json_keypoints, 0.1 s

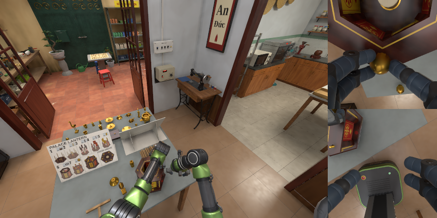R 463 -129 1096, 17 -2 -99, -9 -100 0, 53, tips 0 -36 145, 12 35 146, -12 34 146. L 589 -49 983, -14 0 -99, 99 0 -14, 14, tips 0 15 144, 12 -16 146, -12 -15 146. Base. Head -6 38. Camera 119 -11 1841, 78 -9 -61, -11 -99 0
{"right": {"points": [442.4, -126.8, 1214.7, 466.0, -92.7, 1096.3, 459.3, -165.3, 1096.5], "thumb": [0.0, -35.6, 145.2], "index": [11.5, 34.6, 146.5], "middle": [-11.5, 34.4, 146.3]}, "left": {"points": [604.8, -48.7, 1101.7, 605.3, -48.7, 980.5, 571.7, -48.8, 985.1], "thumb": [0.0, 15.3, 144.1], "index": [11.5, -16.3, 145.9], "middle": [-11.5, -15.1, 145.6]}, "base": [0.0, 0.0, 0.000], "head": [-0.110, 0.660]}

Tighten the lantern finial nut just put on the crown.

{"right": {"points": [442.7, -126.5, 1214.7, 466.4, -92.4, 1096.3, 459.6, -165.4, 1096.6], "index": [11.5, 34.9, 146.5], "middle": [-11.5, 34.7, 146.3]}, "left": {"points": [605.1, -48.4, 1100.5, 598.9, -48.6, 980.3, 578.8, -48.9, 983.0], "thumb": [0.0, -3.7, 135.1], "index": [11.5, 1.7, 137.9], "middle": [-11.5, 1.7, 138.7]}, "base": [0.0, 0.1, 0.000]}
